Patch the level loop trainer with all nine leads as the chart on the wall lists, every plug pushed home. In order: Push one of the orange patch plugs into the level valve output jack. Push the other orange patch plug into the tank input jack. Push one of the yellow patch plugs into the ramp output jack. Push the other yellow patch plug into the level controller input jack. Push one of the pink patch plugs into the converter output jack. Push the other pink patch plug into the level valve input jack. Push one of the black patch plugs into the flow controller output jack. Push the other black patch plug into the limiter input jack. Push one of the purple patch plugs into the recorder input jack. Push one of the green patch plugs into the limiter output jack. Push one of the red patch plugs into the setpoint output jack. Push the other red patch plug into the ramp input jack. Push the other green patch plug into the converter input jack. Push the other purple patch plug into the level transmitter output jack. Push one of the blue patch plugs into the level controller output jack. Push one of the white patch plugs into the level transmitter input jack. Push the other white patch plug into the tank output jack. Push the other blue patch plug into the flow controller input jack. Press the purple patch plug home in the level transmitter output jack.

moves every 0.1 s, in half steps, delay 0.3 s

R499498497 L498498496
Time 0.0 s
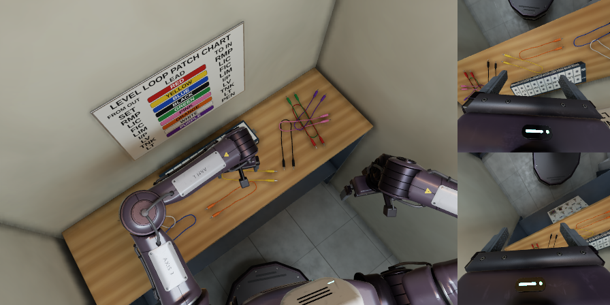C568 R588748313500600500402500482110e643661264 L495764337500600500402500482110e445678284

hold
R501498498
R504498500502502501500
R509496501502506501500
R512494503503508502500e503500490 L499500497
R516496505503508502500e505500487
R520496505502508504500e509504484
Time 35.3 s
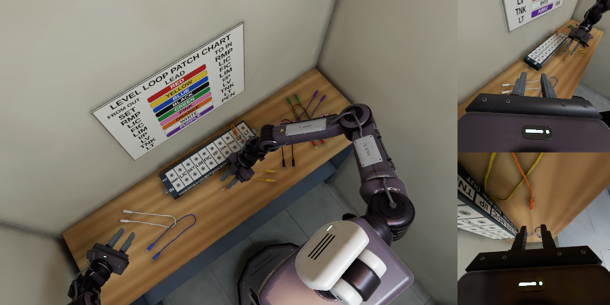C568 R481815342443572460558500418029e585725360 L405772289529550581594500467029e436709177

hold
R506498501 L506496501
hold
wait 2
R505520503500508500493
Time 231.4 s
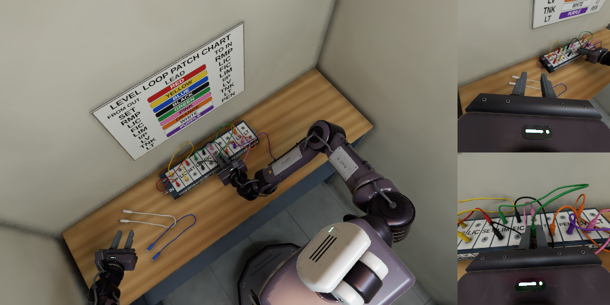C568 R474815372447537576582500557010e563733353 L403772289499553585600499501028e443711169

R507530495
hold
R506530497
R504530498
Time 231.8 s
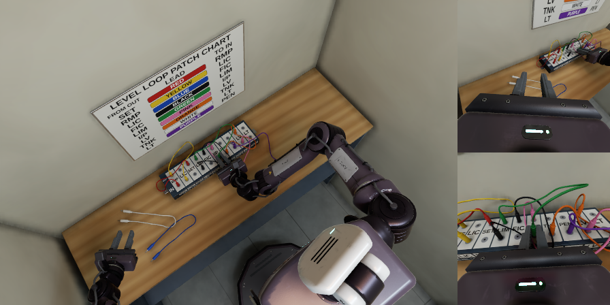C568 R474816372447535577582501557010e562734352 L403772289499553585600499501028e443711170

R503522499
R503514499
R503512499
R504510498
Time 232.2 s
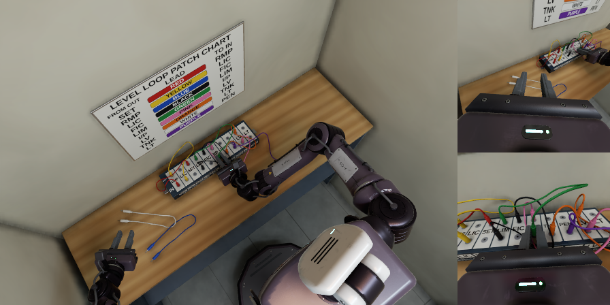C568 R474816372446535577582501557010e562734352 L403772289499553585600499501028e443711170

hold
hold
R504504498
R503500499498498499510
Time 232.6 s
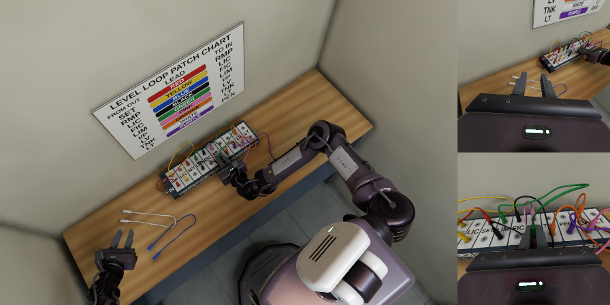C568 R474816373447537576582500557010e563733353 L403772290499554584600499501028e443711170

R503500499498498499509
hold
hold
R503496499
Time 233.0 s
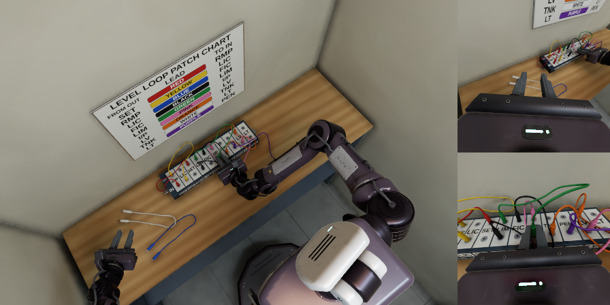C568 R474816373446538576582500558010e564733353 L403772290499554584600499501028e444711169

R504494498
R503492499
hold
hold
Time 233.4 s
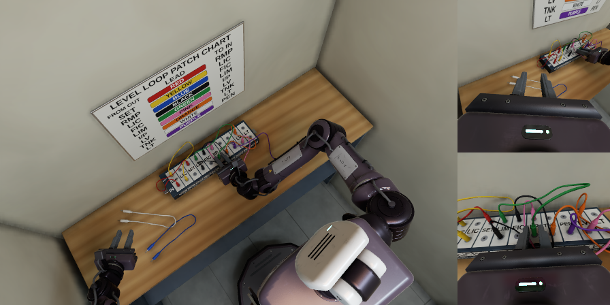C568 R474816372446538575581500558019e564733353 L403772290499553584600499501028e444711169

R503500499500500500482
hold
R503498499
hold
hold
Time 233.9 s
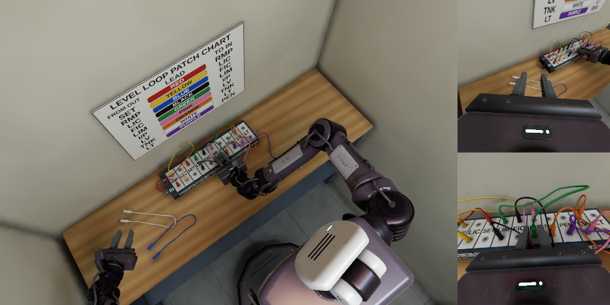C568 R474815372446538575581500558019e564732354 L403772290499553585600499501028e444711169

hold
hold
hold
R504506498 L503498499
R506514494
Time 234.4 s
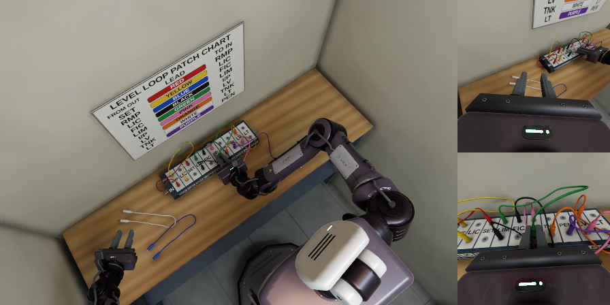C568 R474815373446538575581500558009e564732354 L403772290499553584600499501028e444711169

R507522495
R507528495
hold
R508524493
R507524495
